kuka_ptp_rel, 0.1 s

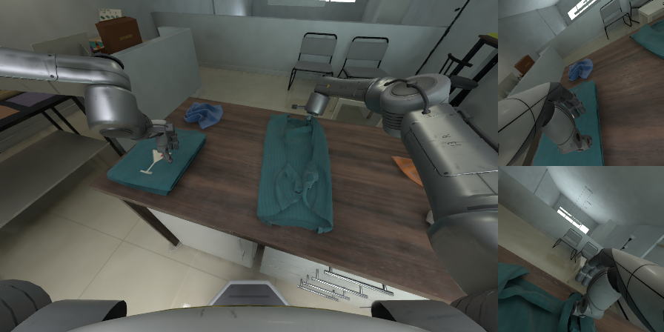R joints 87 39 -105 43 -130 37 -97, 924 -322 897, 37 -16 -91, 84 -35 41, 39, tips 13 20 135, 25 75 135, 7 75 135, -11 76 131. L joints 107 81 -104 128 -114 63 -94, 522 251 1001, 0 0 -100, -99 -13 0, 43, tips 14 -21 134, 25 -81 136, 7 -81 135, -11 -81 131. Torso joints 682. Base. Head 0 49. Camera 135 1 1377, 66 0 -75, 0 -100 0

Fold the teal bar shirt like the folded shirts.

R: PTP_REL {A1 1.69, A2 2.80, A3 -0.04, A4 5.10, A5 2.04, A6 1.35, A7 -1.66}
R: GRIP(50.8)
R: SET_thumb({thumb_x 0.6, thumb_y 3.1, thumb_z -0.5})
L: GRIP(44.2)
